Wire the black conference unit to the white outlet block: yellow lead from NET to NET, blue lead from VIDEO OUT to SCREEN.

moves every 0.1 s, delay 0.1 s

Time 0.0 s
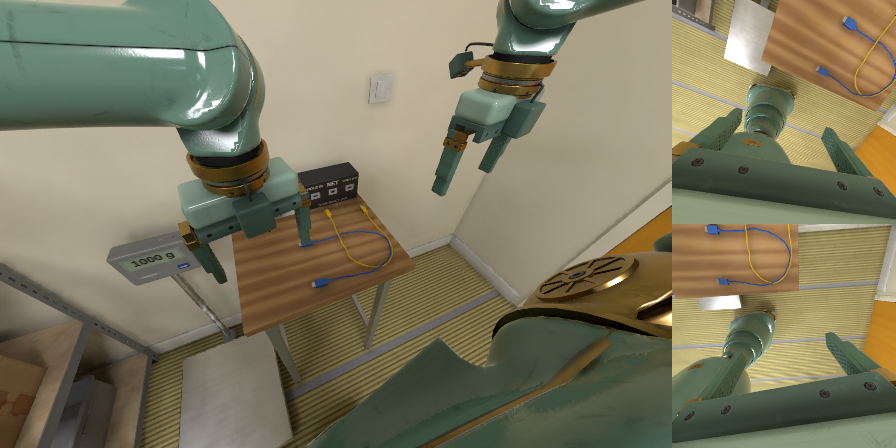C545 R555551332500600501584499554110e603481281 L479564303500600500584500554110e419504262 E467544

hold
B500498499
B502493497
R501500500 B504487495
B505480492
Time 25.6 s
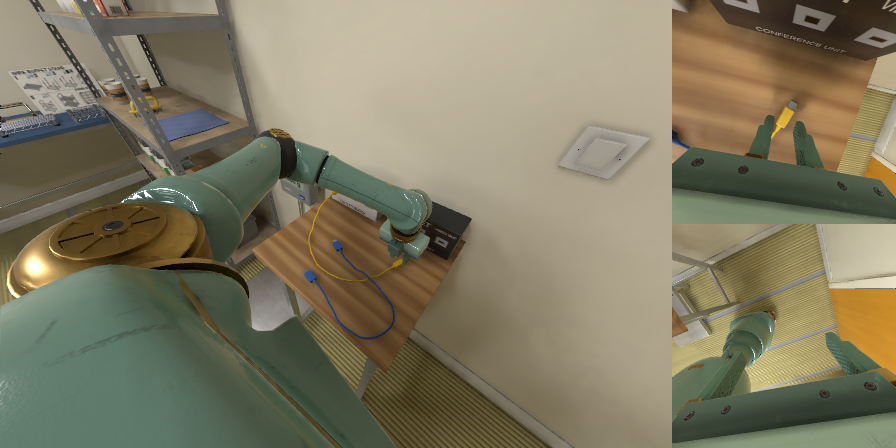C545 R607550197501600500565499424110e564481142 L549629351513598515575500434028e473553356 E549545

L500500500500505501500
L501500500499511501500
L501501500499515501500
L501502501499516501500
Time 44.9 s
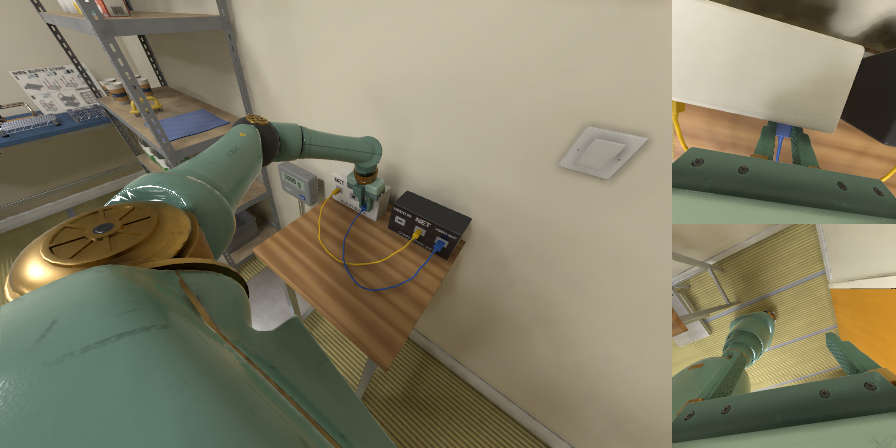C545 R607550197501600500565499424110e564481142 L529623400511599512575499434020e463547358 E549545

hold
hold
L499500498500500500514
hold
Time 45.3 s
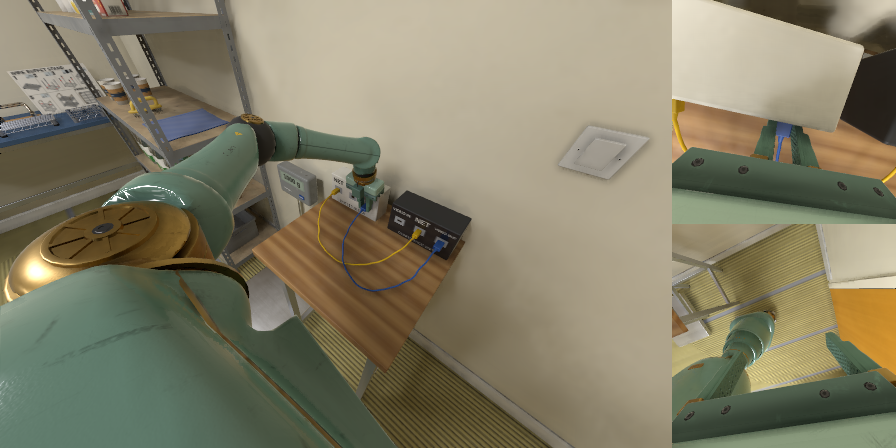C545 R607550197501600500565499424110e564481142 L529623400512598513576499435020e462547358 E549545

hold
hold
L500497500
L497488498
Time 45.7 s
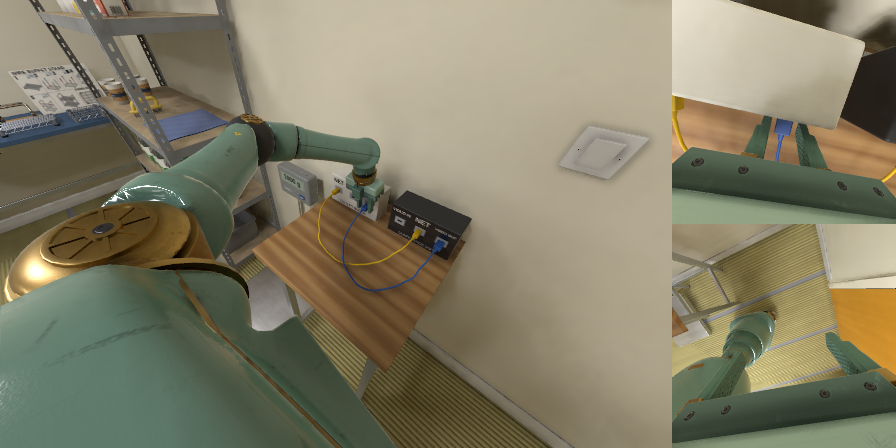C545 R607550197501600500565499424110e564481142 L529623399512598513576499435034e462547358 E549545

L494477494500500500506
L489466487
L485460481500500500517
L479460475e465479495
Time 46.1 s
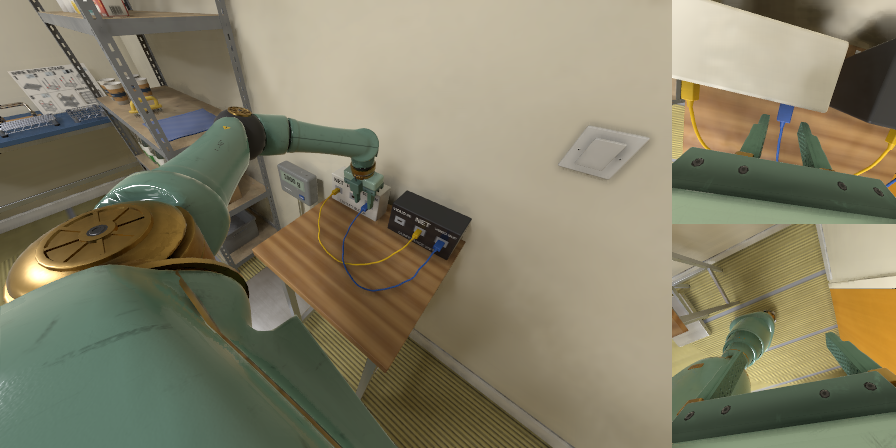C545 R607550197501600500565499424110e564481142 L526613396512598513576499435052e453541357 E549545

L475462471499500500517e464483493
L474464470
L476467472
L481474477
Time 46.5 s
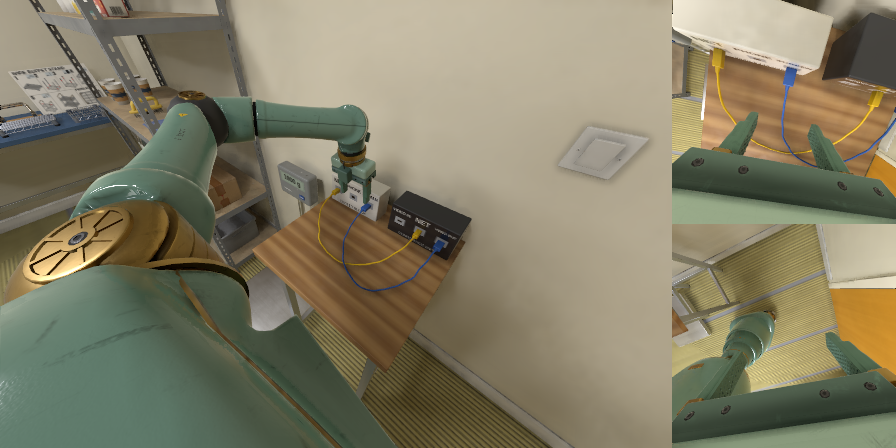C545 R607551197501600500565499424110e564481142 L516597385513598513576499435070e438536354 E549545

L487482484
L493491492
hold
hold
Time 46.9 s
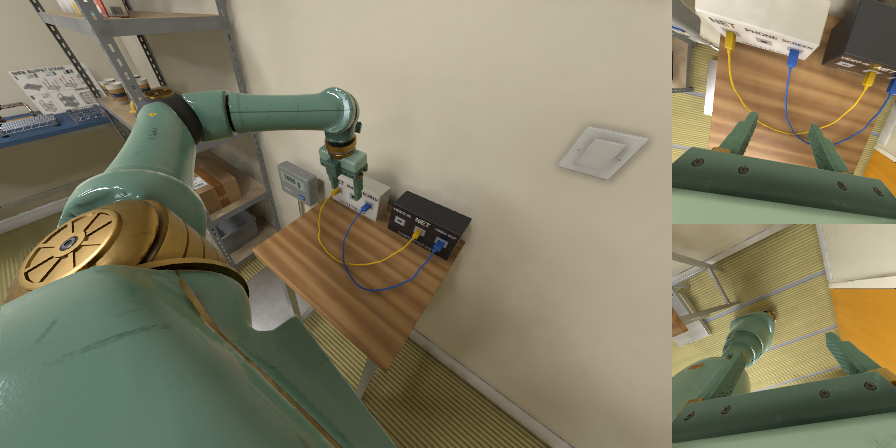C545 R607551197501600500565499424110e564481142 L511591379512598513576499434070e433535352 E549545

hold
hold
hold
hold
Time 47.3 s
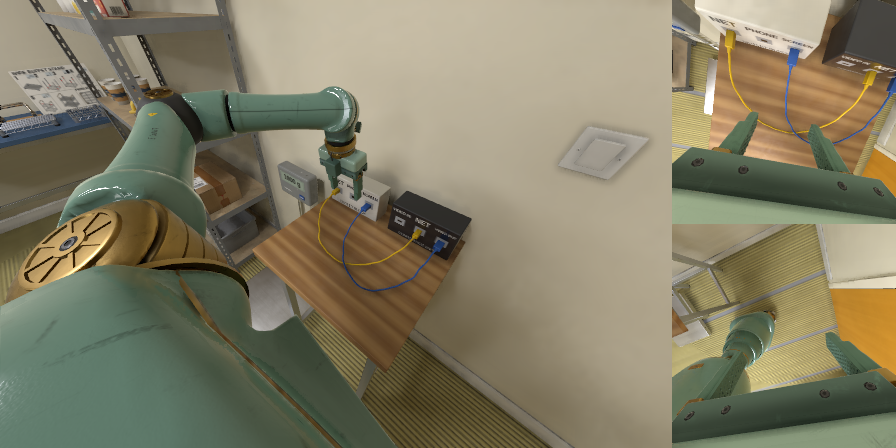C545 R607551197501600500565499424110e564481142 L511591379512599512576499435070e434535352 E549545

hold
hold
hold
hold
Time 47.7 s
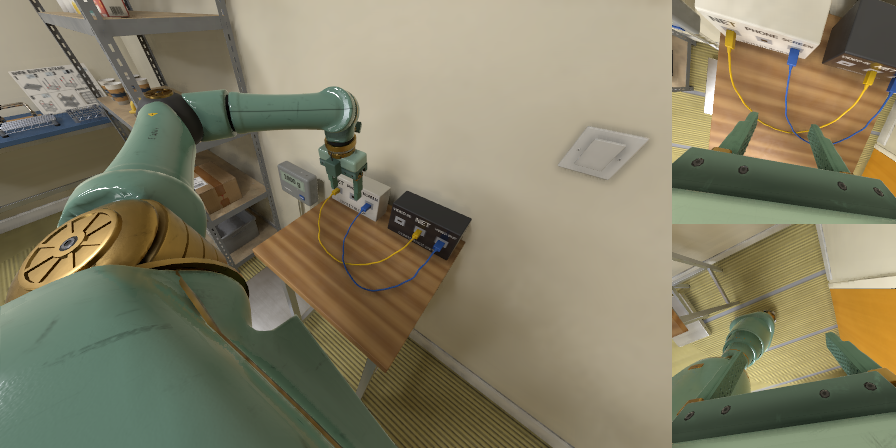C545 R607551197501600500565499424110e564481142 L511591379512599512576499434070e434535352 E549545

hold
hold
hold
hold
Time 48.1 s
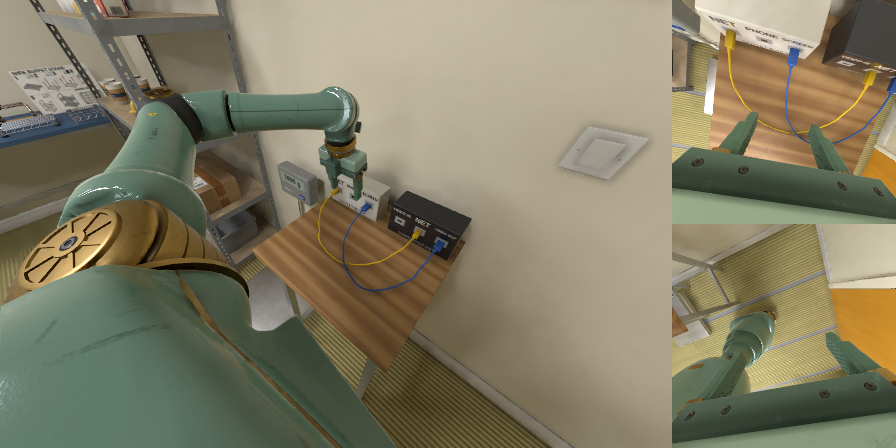C545 R607551197501600500565499424110e564481142 L511591379512599512576499434070e434535352 E549545

done
